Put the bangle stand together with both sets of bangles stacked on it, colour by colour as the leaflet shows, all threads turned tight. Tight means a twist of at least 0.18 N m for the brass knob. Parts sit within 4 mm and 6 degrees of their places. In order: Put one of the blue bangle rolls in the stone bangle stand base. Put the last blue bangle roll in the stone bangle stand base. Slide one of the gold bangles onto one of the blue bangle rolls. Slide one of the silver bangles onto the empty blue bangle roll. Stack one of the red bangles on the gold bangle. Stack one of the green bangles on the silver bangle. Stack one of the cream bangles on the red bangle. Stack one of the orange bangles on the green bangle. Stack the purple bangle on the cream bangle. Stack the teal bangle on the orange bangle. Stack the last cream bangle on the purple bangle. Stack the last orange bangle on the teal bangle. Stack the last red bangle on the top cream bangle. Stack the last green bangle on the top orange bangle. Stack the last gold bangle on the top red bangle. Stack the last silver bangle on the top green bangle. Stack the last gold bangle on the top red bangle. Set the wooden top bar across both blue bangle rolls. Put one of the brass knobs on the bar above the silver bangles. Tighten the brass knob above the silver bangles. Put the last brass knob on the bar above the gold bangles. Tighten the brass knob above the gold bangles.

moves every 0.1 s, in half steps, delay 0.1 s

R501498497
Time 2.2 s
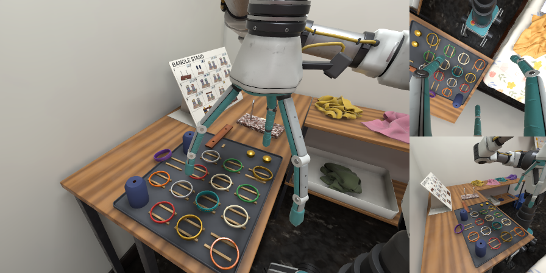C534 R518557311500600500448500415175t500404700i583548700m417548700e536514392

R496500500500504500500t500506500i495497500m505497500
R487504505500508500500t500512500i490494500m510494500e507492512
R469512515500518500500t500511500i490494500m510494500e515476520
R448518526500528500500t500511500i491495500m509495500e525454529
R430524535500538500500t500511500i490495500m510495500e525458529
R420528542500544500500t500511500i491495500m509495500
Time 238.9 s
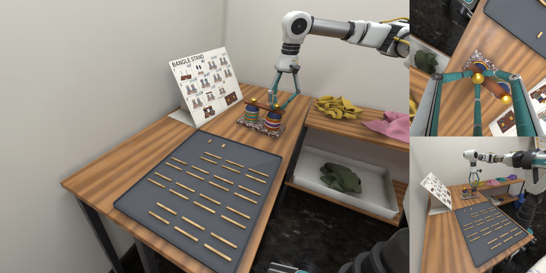C534 R574590439500600500410500544027t500480699i517510700m482510699e663525435

Rt500506498i490494496m511495497
Rt500510496i485490494m516492494
hold
R501496497502508499500m515493495
R500496496502532499500
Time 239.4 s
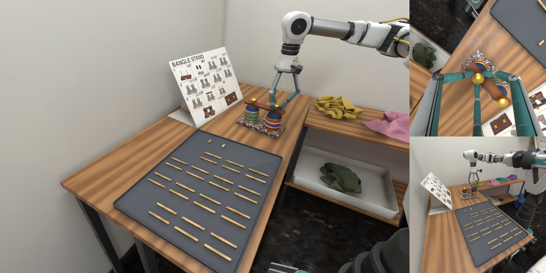C534 R574590439500600500407500537023t500483698i515510699m483508699e663525435

R500496496500564500500t500508498
R500496496500602500500m513493496
R500496496500632500500
R500496496500650500500
R498496496500658500500t500509497i483491494m515491495
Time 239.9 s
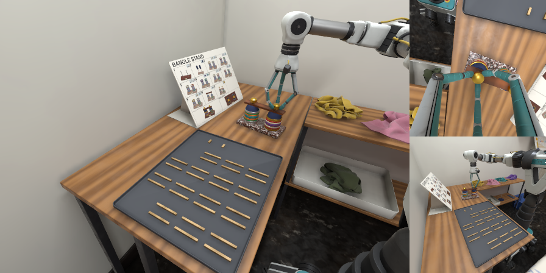C534 R574590439500600500442500582023t500482698i516509699m484509699e663526436

R498496496500660500500t500511497i481490493m517490494
R498496496500662500500t500513496i479489492m518489493
R498496496501662502500i478489491m519489492
R498496496501662502500
R498496496501662502500
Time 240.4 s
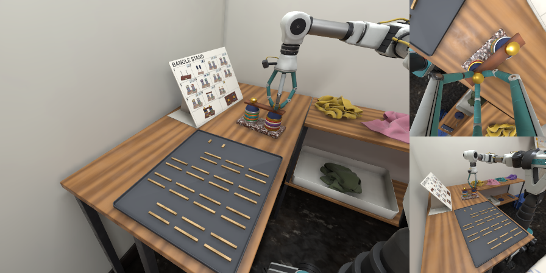C534 R574590439500600500547500588023t500483698i516509699m484508699e662526436

R498496496500660500500
R499496498500660500500
R499496498500660500500
R499496498500662500500
R499496498500662500500
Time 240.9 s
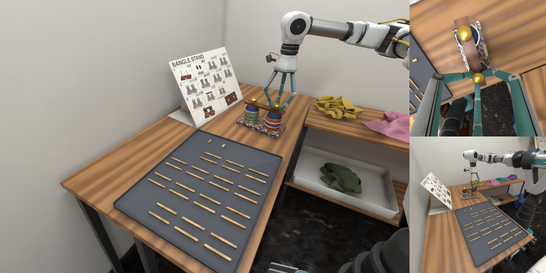C534 R574590439500600500600500497023t500483698i516509699m484508699e662526436

R499496498500662500500
R501496497500662500500
R501496497500662500500
R502496499502662499500
R501496497502660499500
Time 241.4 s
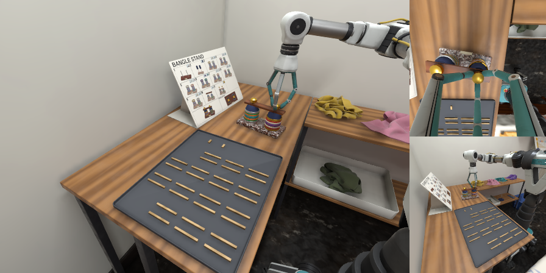C534 R574590440500600500541500409023t500483698i516509699m484508699e662526436

R501496497502660499500
R503496497501660502500
R503496497501662502500
R503496497501662502500
R503496497500652500500t500508498i487493496m512494496
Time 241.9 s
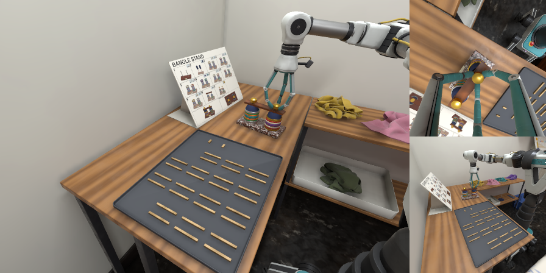C534 R574590440500600500437500422023t500483698i515509699m484508699e663526436

R501496497500630500500t500501500i498499500m502499500
R500496496500588500500t500499500i501500500m499500500
R500498496500526500500t500498500i501501500m499500500
R501498497500464500500i501501499m499500499
R501498497500406500500t500498500i501501500m498501500
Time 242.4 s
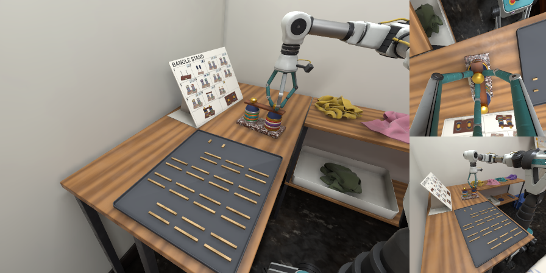C534 R574590439500600500403500477027t500480699i518510700m482510699e662526436

R499498498500370500500t500498500i502501500m498501500
R499498498500348500500
R497496499500342500500
R497496499500340500500t500499500i502501500m499501500
R499496498500340500500t500498501
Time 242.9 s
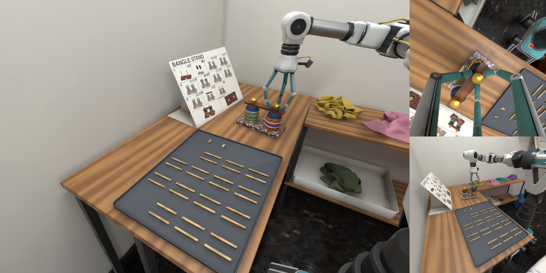C534 R574590440500600500459500409032t500478699i520511700m480510699e663526436

R498498496502338499500m499501500
R498498496502338499500m500501500
R498498496502338499500
R498496496500340500500
R500496496500340500500
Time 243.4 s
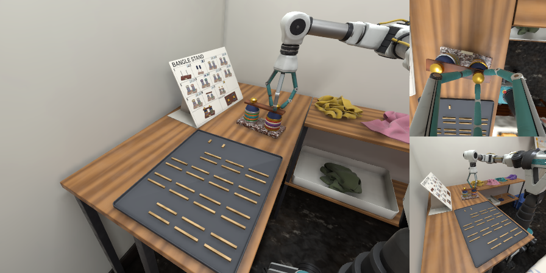C534 R574590440500600500563500423035t500476700i521512700m479512699e662527436

R500496496500340500500t500499500
R500498496500338500500
R500498496500338500500
R500498496500338500500
R500496496500340500500e504494498
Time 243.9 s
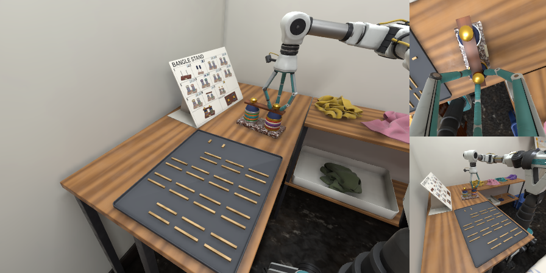C534 R574590439500600500597500523036t500475700i521512700m479512699e662527436

R500496496500340500500
R502496495500340500500
R503498497500338500500
R503498497500338500500
R501498497500338500500
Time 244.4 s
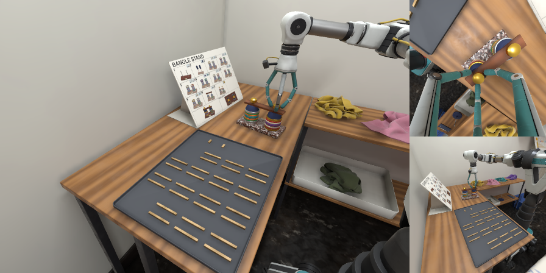C534 R574590439500600500523500597036t500475700i521512700m479512699e662526436

R501498497500340500500
R501498497500340500500
R502496499500348500500t500505500i495498500m504498500
R502496499500370500500t500506500i495497500
R501496497502402499500t500506500i495497500m504498500
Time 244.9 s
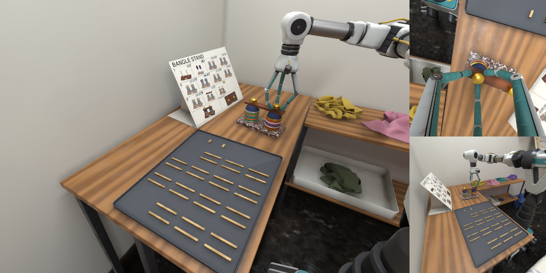C534 R574590439500600500424500566030t500478700i519511700m481511699e663526436

R501498497502442499500t500501500i499499500m501500500
Rt500506498i492495497m507496498
Rt500512496i484490494m515492495
Rt500516494i479487491m521489492
hold
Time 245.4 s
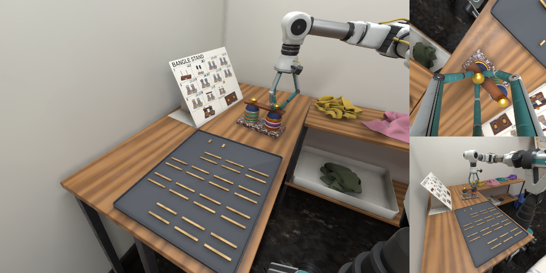C534 R575590439500600501407500537023t500484698i516511699m483508699e663526436

R500496496500502500500t500514495i479486491
R498496496500520500500m520491492
R498496496500546500500
R498496496500584500500
R498496494500620500500
R498496494501644502500
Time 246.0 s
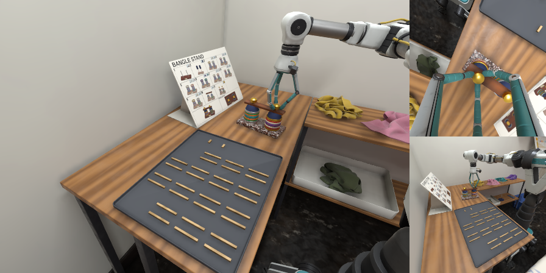C534 R574590439500600500421500561022t500484698i516510699m484508699e662526436

R498496494501656502500
R498496496501660502500
R498496496500660500500
R497496497500660500500
R497496497500660500500
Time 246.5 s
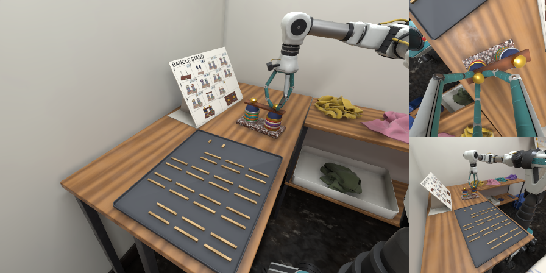C534 R574590439500600500515500599022t500484698i516510699m484509699e662527436

R497496499501662502500t500513496i479488492
R497496499501662502500
R499496498501662502500
R500496500500662500500
R500496500500662500500
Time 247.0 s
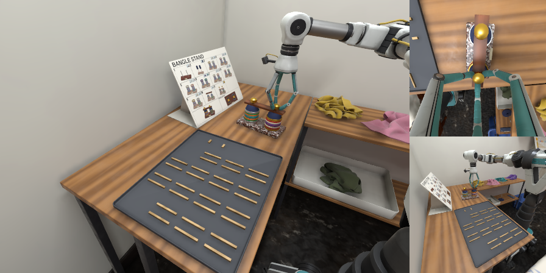C534 R574590439500600500595500530022t500484698i516510699m484509699e662527436

R500496500500662500500
R500496500500660500500
R502496499500660500500i478488491
R502496499500660500500
R504496498502662499500
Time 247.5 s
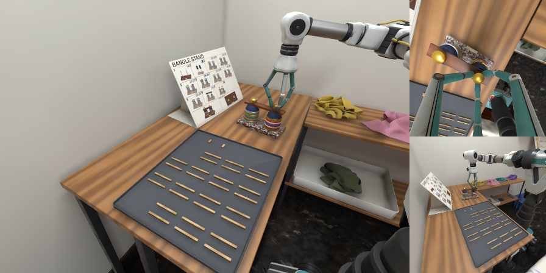C534 R574590440500600500569500428022t500484698i516510699m484509699e662527436

R503496497502662499500
R503496497500662500500
R503496497500662500500
R503496497500662500500
R502496495500660500500
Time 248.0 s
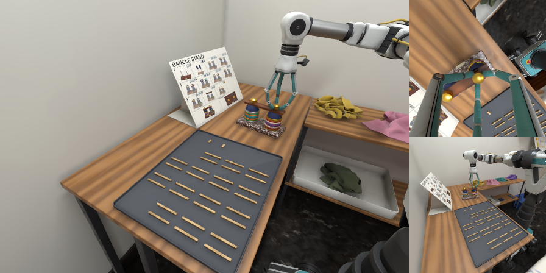C534 R574590440500600500466500406022t500484698i516510699m484508699e662527436

R502496495500658500500t500511497i481490493m517492494
R502496495501640502500t500505499i492496498m507497498
R502496495500614500500t500499500i501500500m499500500
R500496496500558500500i501501500m499500500
R500498496500496500500t500498500i501501500m499500500
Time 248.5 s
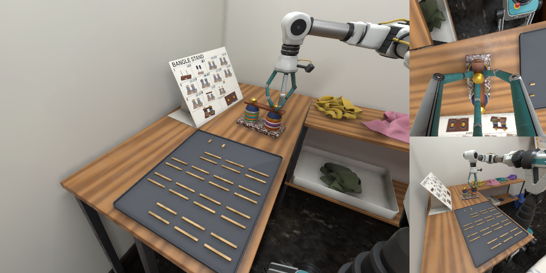C534 R575590440500600500403500475026t500482699i517510700m482510699e663527436

R499498498500432500500t500498500i501501500m499501500
R499498498500386500500t500497500i503502500m497502500
R499496498500358500500
R499498498500344500500
R499496498500340500500t500498500
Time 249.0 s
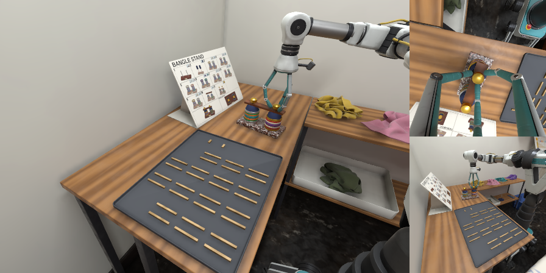C534 R574590440500600500431500427033t500478699i520513700m479511699e663527436

R499496498500338500500
R497496497500340500500
R497498497502340499500t500499500m500501500
R498498496502340499500
R498498496500338500500
